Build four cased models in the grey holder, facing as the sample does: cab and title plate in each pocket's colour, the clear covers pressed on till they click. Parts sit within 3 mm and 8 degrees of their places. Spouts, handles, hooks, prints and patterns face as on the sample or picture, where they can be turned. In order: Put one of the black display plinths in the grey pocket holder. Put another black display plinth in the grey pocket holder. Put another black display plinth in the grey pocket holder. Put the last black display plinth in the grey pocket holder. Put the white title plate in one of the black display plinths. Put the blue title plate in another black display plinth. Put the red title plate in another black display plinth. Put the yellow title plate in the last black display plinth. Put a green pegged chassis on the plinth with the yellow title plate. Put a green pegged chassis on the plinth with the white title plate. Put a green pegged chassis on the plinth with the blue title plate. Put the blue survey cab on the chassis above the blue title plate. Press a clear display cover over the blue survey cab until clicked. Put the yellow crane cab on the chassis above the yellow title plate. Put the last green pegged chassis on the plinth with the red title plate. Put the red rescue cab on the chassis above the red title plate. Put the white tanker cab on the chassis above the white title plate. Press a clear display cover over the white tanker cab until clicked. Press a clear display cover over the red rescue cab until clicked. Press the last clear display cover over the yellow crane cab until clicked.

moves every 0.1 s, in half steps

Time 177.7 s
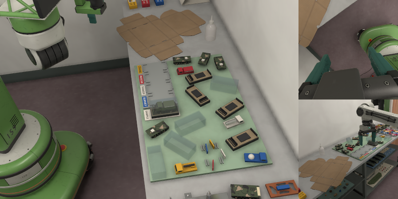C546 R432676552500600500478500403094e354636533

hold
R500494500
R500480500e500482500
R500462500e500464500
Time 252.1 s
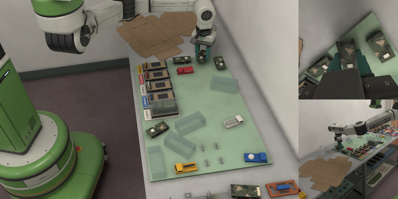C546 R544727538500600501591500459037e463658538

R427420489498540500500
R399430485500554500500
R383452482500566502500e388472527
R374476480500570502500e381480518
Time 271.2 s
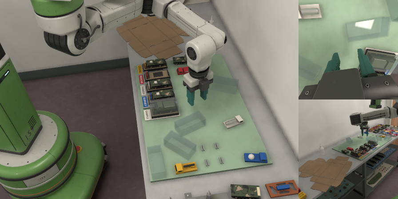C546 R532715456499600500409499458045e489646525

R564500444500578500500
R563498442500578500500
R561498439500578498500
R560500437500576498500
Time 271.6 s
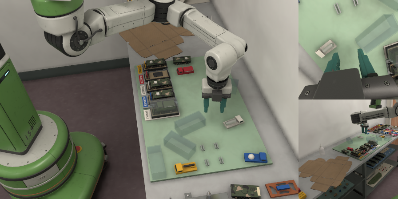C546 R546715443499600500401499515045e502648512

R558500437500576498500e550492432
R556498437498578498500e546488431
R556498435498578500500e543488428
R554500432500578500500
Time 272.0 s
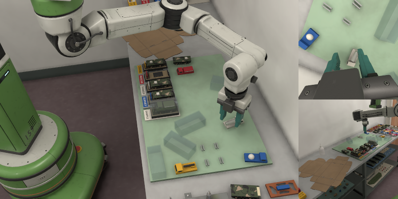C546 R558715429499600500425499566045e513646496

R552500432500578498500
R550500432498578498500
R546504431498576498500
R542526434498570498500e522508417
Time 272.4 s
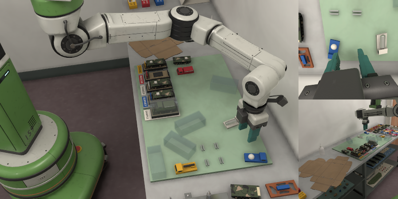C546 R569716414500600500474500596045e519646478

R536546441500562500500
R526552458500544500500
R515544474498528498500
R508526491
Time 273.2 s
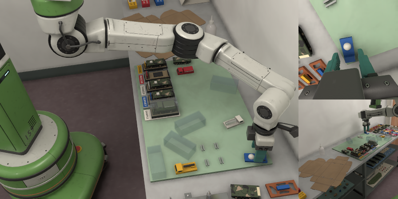C546 R575727404500600500510500599045e521651464

R500526500
R498530500500498502500
R498526500500498500477
R500516500500500500500
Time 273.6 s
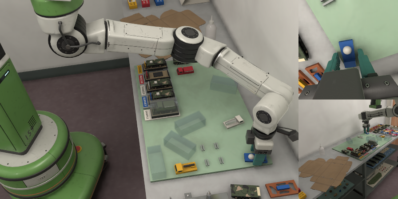C546 R575732404500600500509500600045e520655462

R500508500
hold
hold
hold
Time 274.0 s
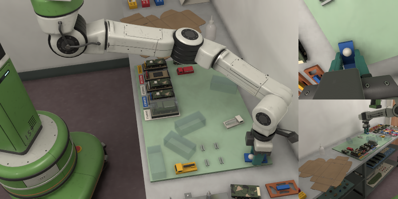C546 R575734404500600500509500600031e520656462

hold
R493480507500492500500
R483458515500480500500
R471432529500462500500e500462561
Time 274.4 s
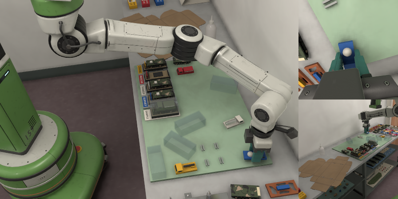C546 R574729405500600500502500600030e520653466

R456418541500446500500e494452580
R446426554500434500500e487460587
R439448559500426502500e479474586
R437472560500422502500e474486581
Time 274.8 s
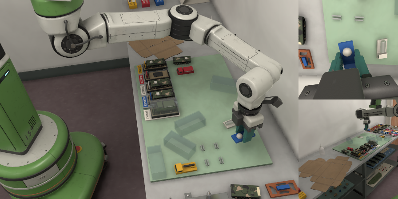C546 R563715416501600500457500590030e518645484

R437490560500422502500
R437500560500422502500
R437500560500422502500
R437500558500422502500e458504570
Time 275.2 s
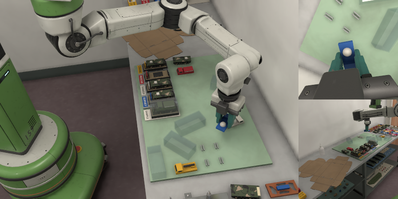C546 R550714429501600500415501552030e510646501

R439500559500422502500
R439500561502422502500
R437502560502422502500
R437500558500422500500e445508558
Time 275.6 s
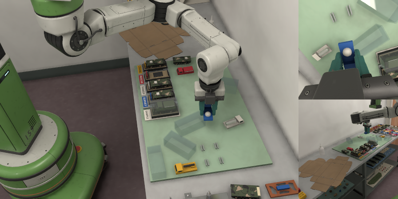C546 R536714442500600500400500496030e499648515

R439500559500422500500e442506557
R439500559500424502500
R439500559500424502500
R439498561502422502500
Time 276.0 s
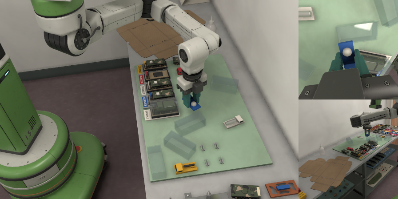C546 R523714455500600500418500442030e485651528

R439498561502422500500e423510548
R437500558500422500500e415512544
R437500558500424502500e410514541
R440500557500424502500e409514535
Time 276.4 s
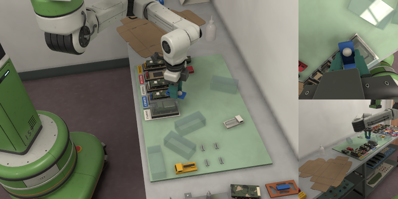C546 R510714467500600500463500407030e467654538

R444502555500428500500
R451514546500440500500
R464526534500454502500
R481536519502474502500
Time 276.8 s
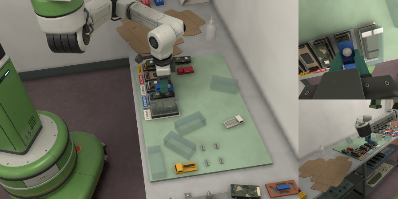C546 R500717478500600500508500400030e448658542

R490538508502490500500
R498524502
R500508500500498500500
R500500500
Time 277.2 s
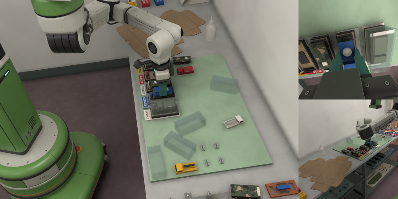C546 R499722479500600500513500401030e446661542

hold
hold
R500502500500502500500
R498506502
R498508502
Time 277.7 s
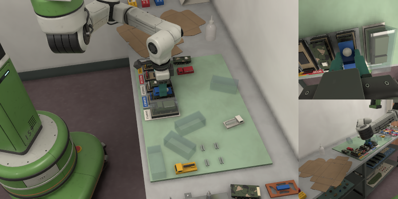C546 R498723479500600500513500401030e446661542

R500508500498500498500
R500510500
R500516500
hold
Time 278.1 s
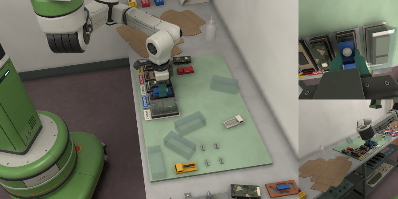C546 R498723479500600500513500401031e445662542

hold
R500506500
R500496500
R500492500502500500500
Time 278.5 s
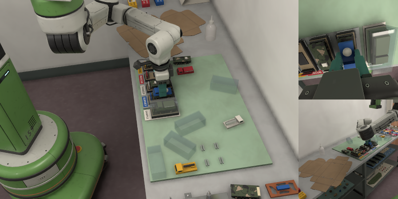C546 R498723479500600500513500401030e444662542

R500490500502500500500
hold
hold
hold
R500502498
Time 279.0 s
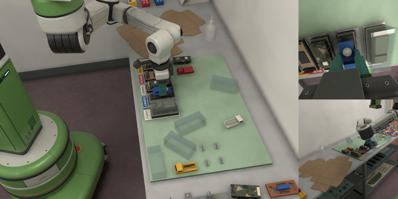C546 R498722479500600500513500401030e445661542

R500506498
R500508500
R500510500
R500512500
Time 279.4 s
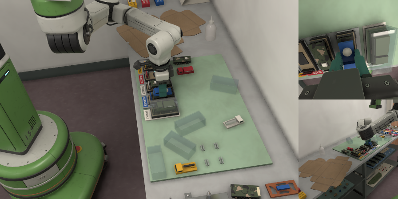C546 R498723479500600500513500401030e445662542

R500516500
hold
hold
R500518500
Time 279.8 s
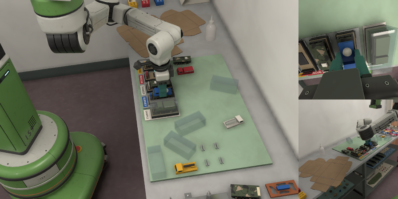C546 R498724479500600500513500401031e445662542

R500522500
hold
hold
hold
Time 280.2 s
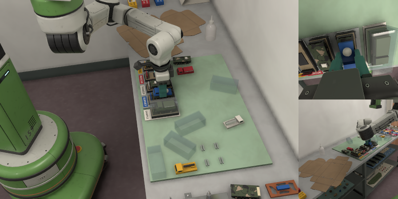C546 R498724479499600500513500401031e445662542

hold
R500522500
R500524500
hold
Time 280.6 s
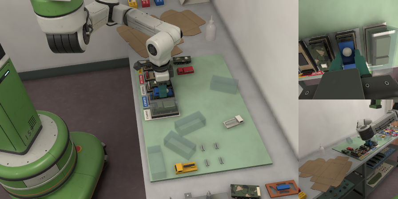C546 R498724479500600500513500401031e445663542

R500524500
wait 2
R500526500
R500530500
hold
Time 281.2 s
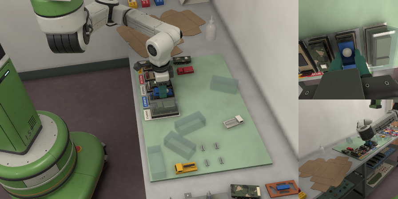C546 R498725479501600500513500401031e445663542

hold
R500516500
R498508500e500498502
R498502500e500496502
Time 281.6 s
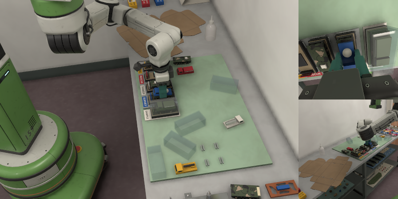C546 R498725479501600500513500401031e445663542

R500498500e500498502
Re502498500
R502498500
R502498500
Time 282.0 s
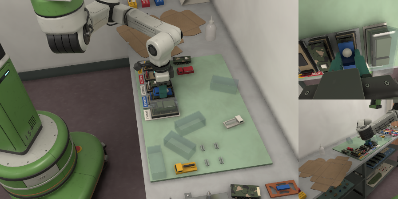C546 R498725479500600500513500401030e445662542

hold
hold
R500502500
R500504500498500500510
R500502500498500500509
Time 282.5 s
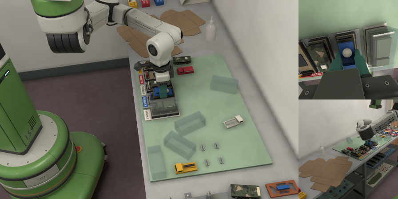C546 R499725479500600500513500401030e445662542

hold
hold
hold
hold
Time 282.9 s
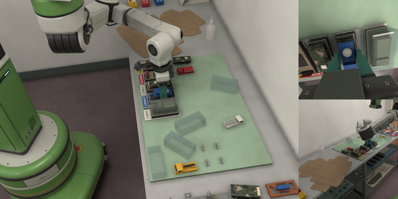C546 R499725479500600500513500401039e445662542

hold
R500492500
R500484500
R500474500
R498470500
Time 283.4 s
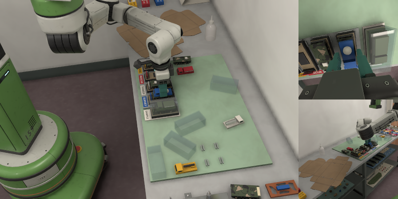C546 R499722479500600500513500401039e445661542

R494474499
R490484498500500500473
R484492497
R482496497
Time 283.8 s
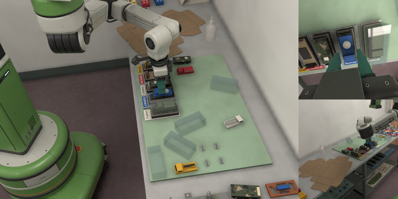C546 R497718478500600500513500401039e444659543

R482500497
R486502498
R492504499
R496506499
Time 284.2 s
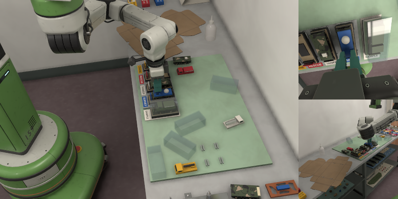C546 R494718478500600500513500401012e442659543

R498508500
R500508500
R502510500
R500510500
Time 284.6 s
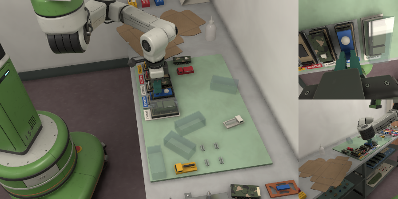C546 R494720478500600500513500401012e442660543

R500510500
R500514500
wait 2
R500506500
R500502500
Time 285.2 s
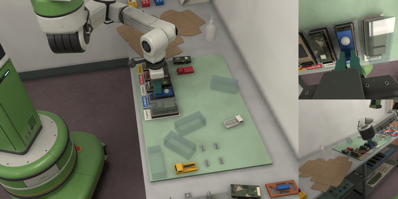C546 R494720478500600500513500401012e442661543

R500500500
R500498500
R500484498
R501470494500502500500
R506474477500508500500e537484498
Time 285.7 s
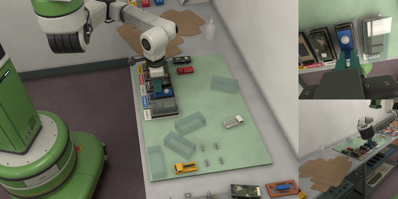C546 R494717478500600500512500401012e443659543

R514486452500518500540
R526494421502530500540
R532498396502540500540
R537500381500546500540
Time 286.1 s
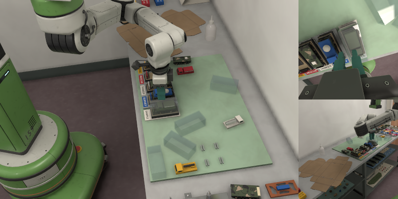C546 R499715462500600500492500400024e465660537

R538500375500548500538
R538500373500548500500e639502400
R538500373498548500500e624494391
R536504382498544500500
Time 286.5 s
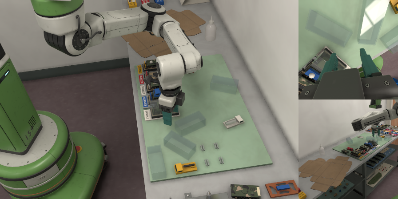C546 R507715435500600501457500410060e495661516

R532510396500538500500
R523522425500528500500
R514530454498518500500
R507522481
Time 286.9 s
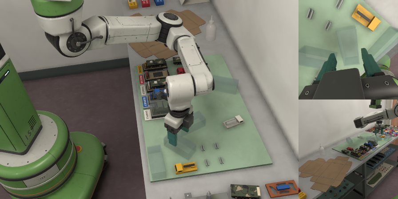C546 R512720418499600501438500421062e506663499

R503508494498502498500
hold
R498500502
R498502502
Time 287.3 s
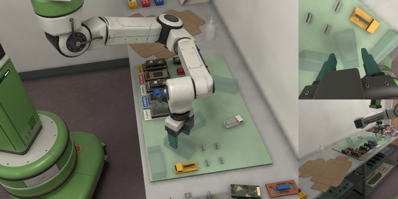C546 R512721417500600500437500422062e506663499

R500514500
R500526500
R500530502
R500526502500500500475
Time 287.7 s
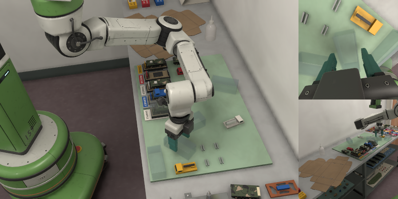C546 R512725417500600500437500422062e505666499

R500518500
R500508500
hold
hold
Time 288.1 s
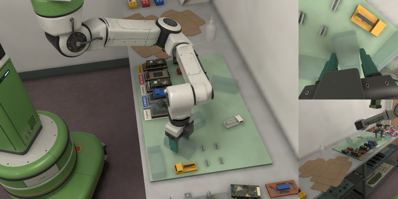C546 R512728417500600500437500422050e505667499

hold
hold
hold
hold
R500480500
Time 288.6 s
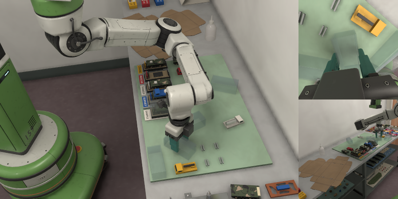C546 R512728417500600500437500422047e505667499

R498458502e510474504
R496432510500496500500e510460510
R494416521500492502500
R488426549500482502500
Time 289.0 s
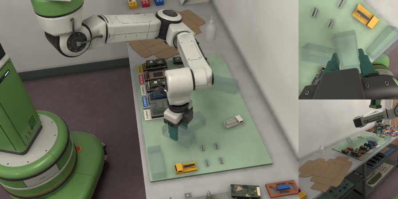C546 R511713421500600500441500419047e506660502

R481450576500472500500
R474476603500460500500
R469492621502454500500e401498605
R466500628502452502500e380496607
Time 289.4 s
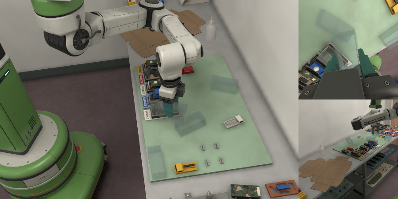C546 R506708444500600500468500405047e491658521

R466500628500452502500e363496598
R468500626500452500500e354496584
R469500621502454500500e357494567
R473502601502462500500e379494542
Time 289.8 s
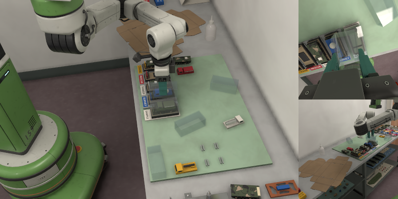C546 R499708470500600500502500400047e460657539

R479506576500470500500e406494524
R488516545500482500500e444504509
R497526520e473512502
R501520504500498500500
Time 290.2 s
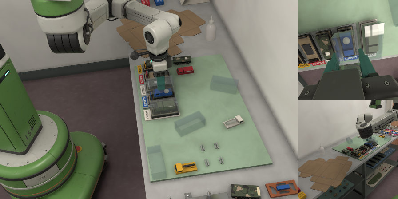C546 R497712478500600500513500401047e445658543

R500506502
hold
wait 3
R500500498
hold
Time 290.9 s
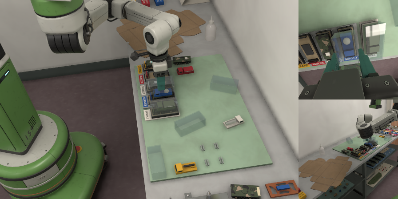C546 R497712478500600499514499401047e445659543

hold
hold
R500506500
R500516500502502500500
R502524500
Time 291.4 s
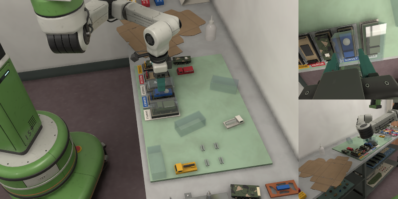C546 R497714478500600500513500401047e445659543

R502530500
R500532500
R498528500
R500522500
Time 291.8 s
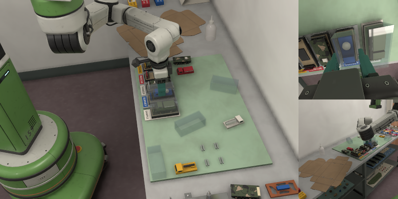C546 R497721478500600500513500401047e444663542

R500516500
R500512500
R500510500
R500508498
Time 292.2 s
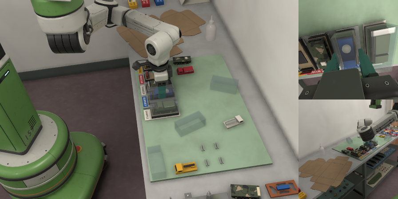C546 R497724478500600500513500401047e444664541

R500508500
R500510500
R500512500
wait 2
R500506500
R500502500500500500510
R500500500500500500509
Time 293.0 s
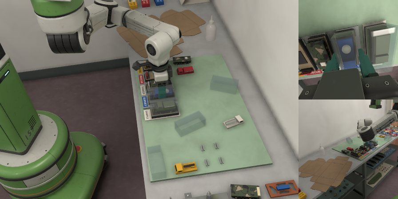C546 R497724478500600500513500401047e444665541

hold
hold
R498496498
R498482498
